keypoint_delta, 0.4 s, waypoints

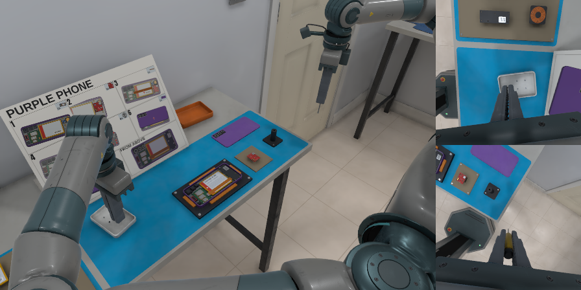R 319 546 848, 0 100 0, 40 0 92, 14. L -242 656 488, 1 100 0, -82 1 57, 3. Base. Camera 1545, 0 66 75, 100 0 0

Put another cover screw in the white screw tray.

R500500500506500513495500488 L491506493493500501500500495 B500500500
